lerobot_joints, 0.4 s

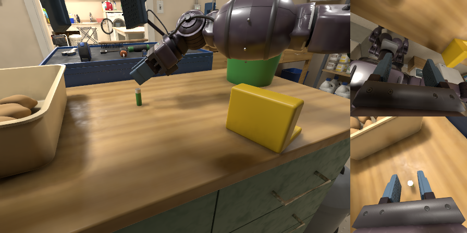R joints -30 141 84 83 -36 46 -50, 851 -135 89, 24 77 -59, 96 -30 0, 38. L joints 157 45 -63 94 -55 107 -69, 615 -51 222, -19 -6 -98, 28 -96 0, 68. Torso joints 15. Camera 385 -36 221, 80 -35 -48, -40 -92 0
{"right_j1.pos": -30.2, "right_j2.pos": 141.1, "right_j3.pos": 83.6, "right_j4.pos": 82.7, "right_j5.pos": -36.2, "right_j6.pos": 45.6, "right_j7.pos": -50.3, "right_grip.pos": 40, "left_j1.pos": 156.6, "left_j2.pos": 44.5, "left_j3.pos": -63.0, "left_j4.pos": 94.0, "left_j5.pos": -55.4, "left_j6.pos": 107.4, "left_j7.pos": -69.3, "left_grip.pos": 72, "t1.pos": 14.6}

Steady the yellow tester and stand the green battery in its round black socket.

{"right_j1.pos": -30.3, "right_j2.pos": 141.1, "right_j3.pos": 83.2, "right_j4.pos": 83.2, "right_j5.pos": -36.4, "right_j6.pos": 43.9, "right_j7.pos": -49.4, "right_grip.pos": 40, "left_j1.pos": 156.5, "left_j2.pos": 44.5, "left_j3.pos": -63.0, "left_j4.pos": 93.9, "left_j5.pos": -55.5, "left_j6.pos": 107.3, "left_j7.pos": -69.3, "left_grip.pos": 72, "t1.pos": 14.7}
